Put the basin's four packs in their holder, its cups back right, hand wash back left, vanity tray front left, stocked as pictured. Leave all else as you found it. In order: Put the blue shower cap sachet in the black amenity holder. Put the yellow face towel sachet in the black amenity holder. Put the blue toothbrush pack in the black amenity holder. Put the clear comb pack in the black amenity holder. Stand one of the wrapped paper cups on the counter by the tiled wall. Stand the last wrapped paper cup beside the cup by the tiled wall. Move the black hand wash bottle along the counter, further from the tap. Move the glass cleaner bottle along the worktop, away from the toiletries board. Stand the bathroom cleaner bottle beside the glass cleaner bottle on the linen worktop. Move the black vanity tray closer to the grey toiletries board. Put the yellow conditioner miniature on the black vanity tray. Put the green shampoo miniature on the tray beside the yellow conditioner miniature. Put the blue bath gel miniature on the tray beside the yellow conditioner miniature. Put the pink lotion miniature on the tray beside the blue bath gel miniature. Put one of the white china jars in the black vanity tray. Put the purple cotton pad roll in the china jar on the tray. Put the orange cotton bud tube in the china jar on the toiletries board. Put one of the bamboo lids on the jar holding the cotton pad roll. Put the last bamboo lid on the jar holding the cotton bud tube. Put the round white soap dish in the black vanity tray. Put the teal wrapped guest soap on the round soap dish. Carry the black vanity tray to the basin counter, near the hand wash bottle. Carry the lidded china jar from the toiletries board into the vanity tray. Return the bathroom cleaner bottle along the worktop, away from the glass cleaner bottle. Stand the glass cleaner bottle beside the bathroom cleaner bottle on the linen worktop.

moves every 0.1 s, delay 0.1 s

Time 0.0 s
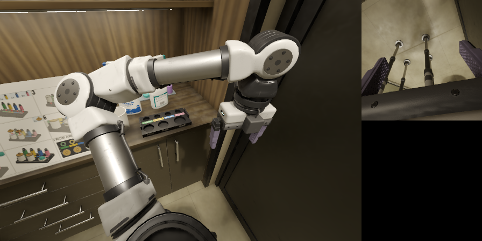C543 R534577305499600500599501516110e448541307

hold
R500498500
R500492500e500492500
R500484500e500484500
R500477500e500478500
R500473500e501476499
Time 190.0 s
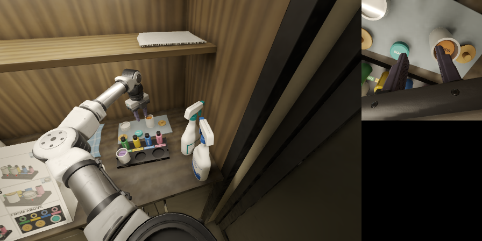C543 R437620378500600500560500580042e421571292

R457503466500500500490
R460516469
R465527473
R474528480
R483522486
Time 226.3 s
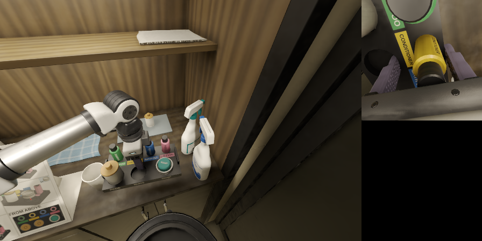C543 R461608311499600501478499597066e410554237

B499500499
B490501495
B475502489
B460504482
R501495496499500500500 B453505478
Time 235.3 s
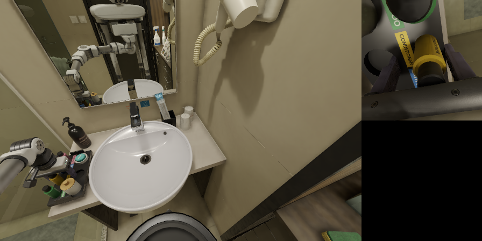C543 R364659314500600499405500468066e406581237

R501501500
hold
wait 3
R501495499
hold
hold
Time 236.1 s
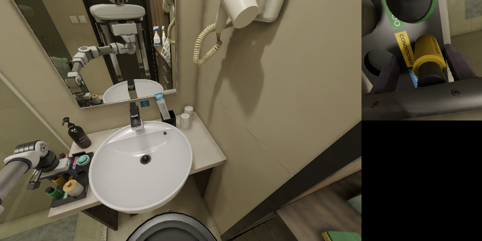C543 R364660314500600499405500468066e406582237

R501496500501500499500
hold
R500497500
R500499500
R501502500501500500500
R501503500
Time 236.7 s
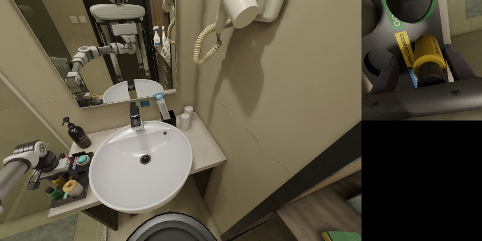C543 R364662314500600500405500468066e406582236

R501503500
R500502500501500499500
R500497500
R501497500
hold
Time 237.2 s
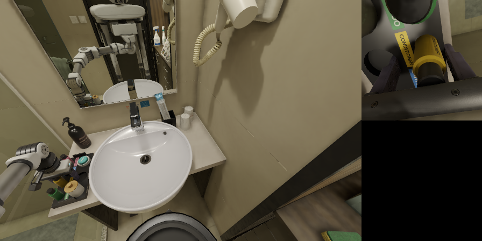C543 R364662314500600500405500468066e406583236

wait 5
R501498500
hold
hold
R501501500500500500522
hold
hold
hold
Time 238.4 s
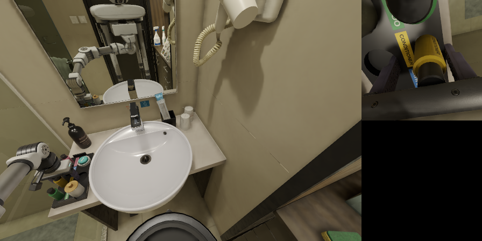C543 R364663314500600500405500468088e406583237

hold
hold
R500493500
R500480500
R500464500
R499452499
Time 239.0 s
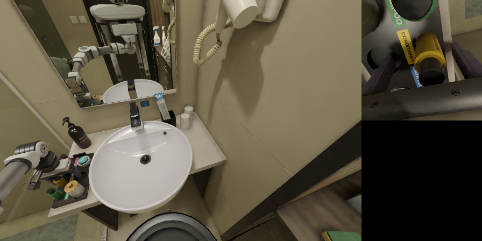C543 R365657314500600500405500468088e406579236

R501446499
R506445498500500499500
R515449498500504499500
R525457496500511500500
R536467494500517500500
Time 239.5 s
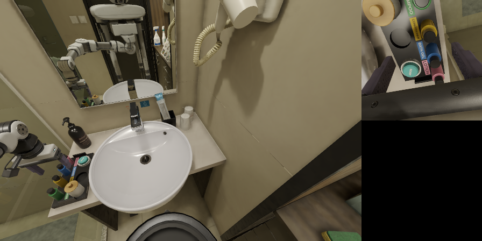C543 R370628313500600501403500475088e408564231

R545474492500520500500
R550477492500522499500
R552479491500523499500
R553481492500523499500
R553484492499523500500
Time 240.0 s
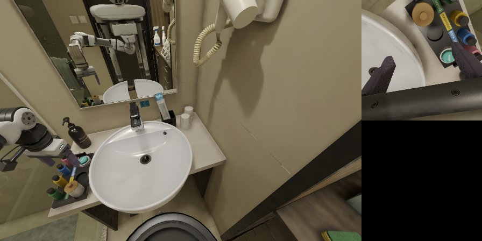C543 R396616309500600501401500514088e412557220

R554486491499523500500
R555489491500523499500
R555492491500523499474
R556495491500523499500
R556497491500523499500
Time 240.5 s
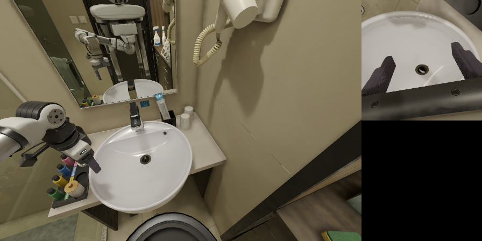C543 R421610305499600501413499549088e414553215

R555498492500523499500
R548499493500520499500
R538500494499516499500
R524500496500510499500
R511500499
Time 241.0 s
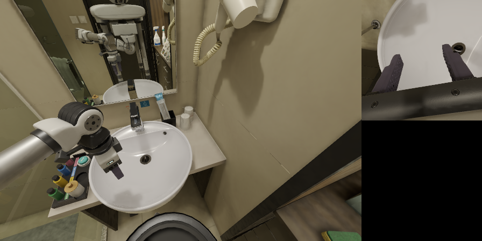C543 R446610301500600500436500577062e413553217

R502500500500501500500
hold
hold
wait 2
R500500501
hold
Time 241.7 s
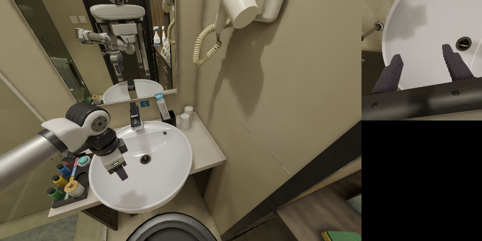C543 R446610301500600500437500577062e413553217

R499500501
hold
hold
hold
B495499494
B486497483
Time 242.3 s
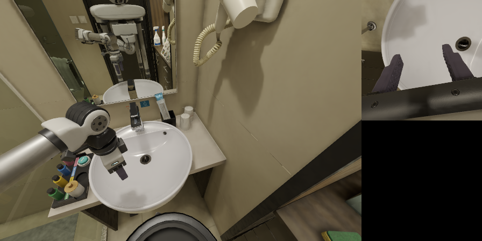C543 R446610301500600500437500577062e414553217

R501500499 B475495470
B464493459
B455491449
B448490440
B442489432
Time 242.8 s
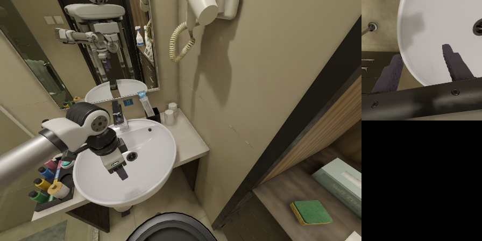C543 R446610301500600500437500577062e413553217

B437489427
B434489424
B434490423
B435490423
B437490426
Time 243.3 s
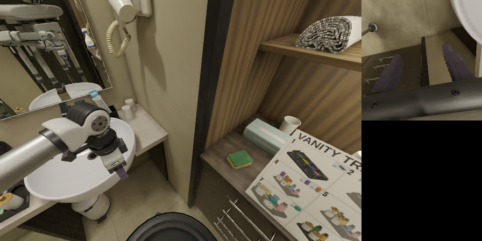C543 R446610301500600500437500577062e413553217

B441490432
B447490439
B455491447
B464493457
B474495468
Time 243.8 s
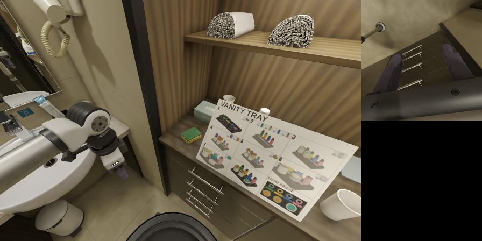C543 R446610301500600500437500577062e413553218

B484497480
B493498491
B499496493
B499491486
B497485474
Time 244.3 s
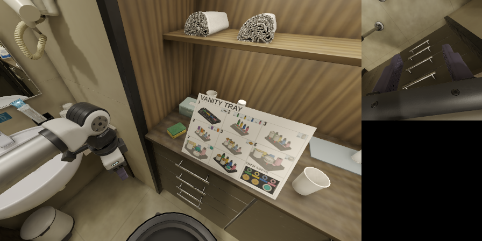C543 R446610301500600500437500577062e414553217

B495479463
B494474453
B493470444
B492466436
B491463430
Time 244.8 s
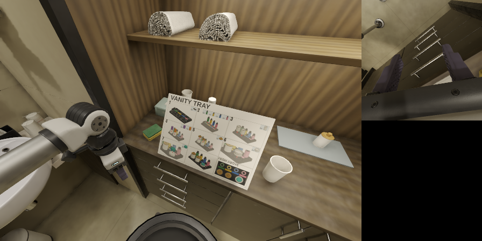C543 R446610301500600500437500577062e414553217

B490460426
B489459423
B489458421
B489458420
B489458422
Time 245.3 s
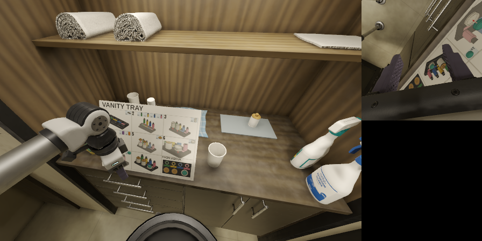C543 R446610301500600500437500577062e413553217

B490459425
B491462429
B492465434
B492469441
B494473450
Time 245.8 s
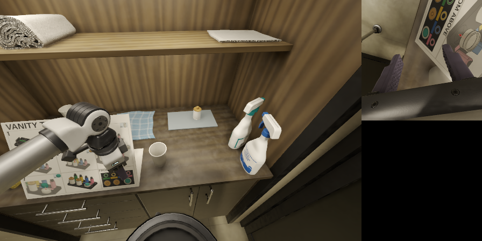C543 R446610301500600500437500577062e413553217

B495478459
B497483469
B498489480
B500495491
R499500500 B507500497
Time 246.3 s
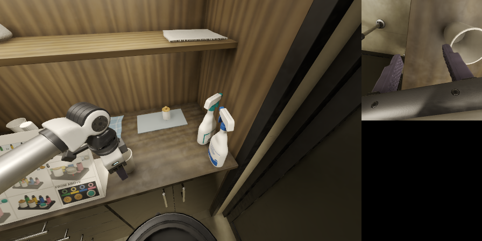C543 R446610301500600500437500577062e413553217

B520504497
B534506495
B539506495
B532504496
B516502498
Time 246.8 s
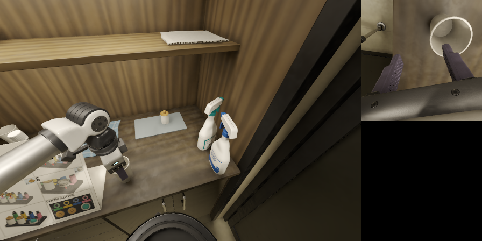C543 R446610301500600500437500577062e413553218

hold
hold
hold
hold
hold
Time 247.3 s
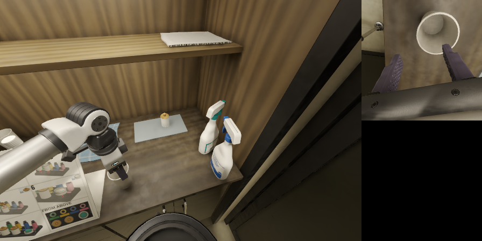C543 R446610301500600500437500577062e413553217

hold
R510500510
R520501522
R528501535
R532502542e493498561
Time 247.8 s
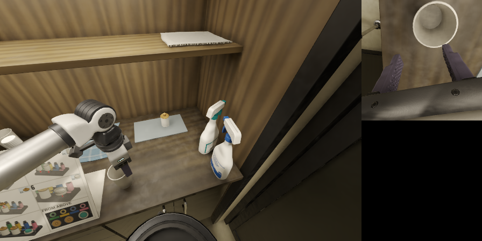C543 R453610309500600500437500577062e412550229

R532502547e494509568
R529503549
R525503551
R522503552
R517504554
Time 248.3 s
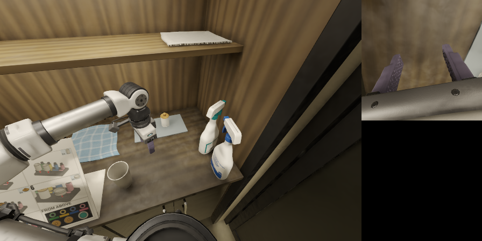C543 R467611335500600499436500577062e413551264

R513504556
R509504557
R506504557
R504505557
R503505557
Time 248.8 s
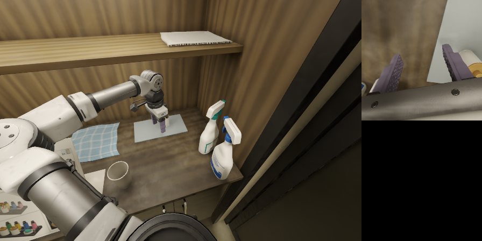C543 R472613362500600499436500577062e424554289

R503505556
R502505554
R502504545
R501503532
R499501517
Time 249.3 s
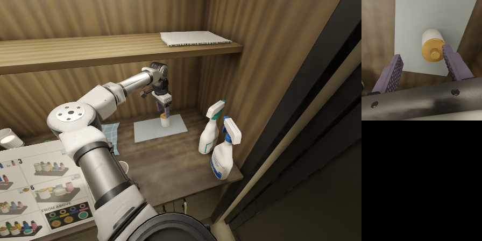C543 R474616390500600499436501577062e438559307

hold
hold
hold
R499509501
R499519501
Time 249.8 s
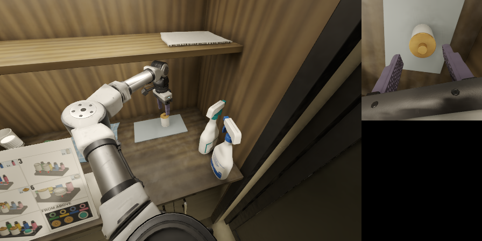C543 R473617391500600500437500577062e439560308

R500525501
R500525500
R500523500
R499519500
R500511500
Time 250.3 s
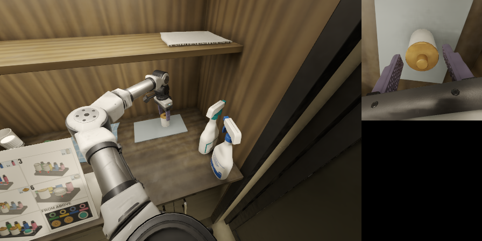C543 R473629391500600500437500577062e438566309

R500504500
hold
R500500500500500500479
hold
hold
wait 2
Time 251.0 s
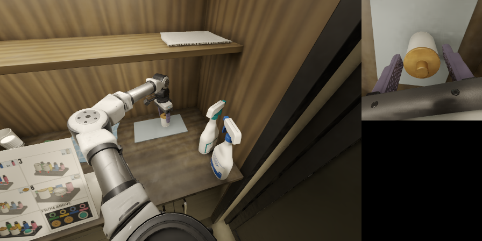C543 R473630391500600500437500577053e437566309

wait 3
R500500500500500500493
hold
hold
R500487497
R500476491
R501476474
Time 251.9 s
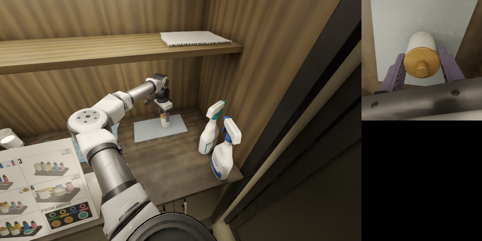C543 R473626390500600500437500577048e437564308

R502485456
R502490447
R502493444
R502494444
R501494444
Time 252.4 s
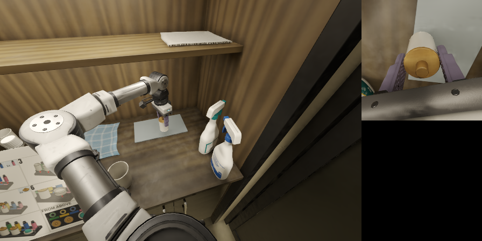C543 R474620364500600501437499577048e424556290

R499493444
R497493444
R494491445
R492490446
R490489446
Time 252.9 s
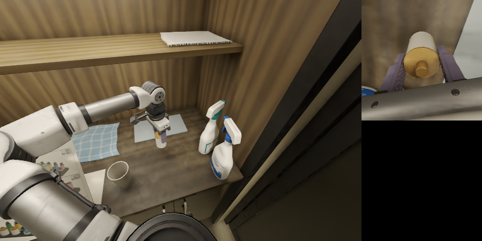C543 R473616335500600501437499577048e414551267

R487488447
R485487448
R484487451
R486489461
R489492472
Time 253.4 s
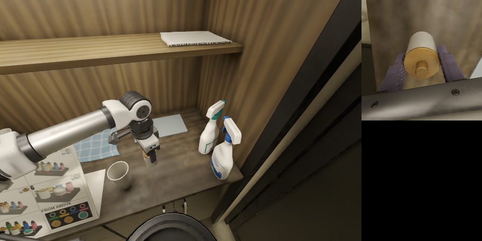C543 R466610310500600501437499577048e411551239

R494496486
R498498495
hold
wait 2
B499500500
B497500500
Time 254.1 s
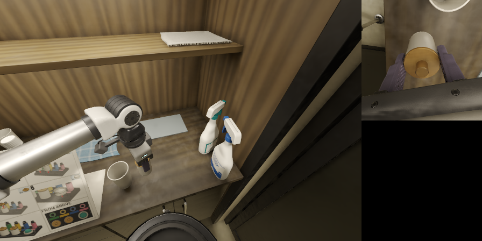C543 R464609306500600500437500577048e411551234

B496500500
B495501499
B493501499
B492501499
B491501499
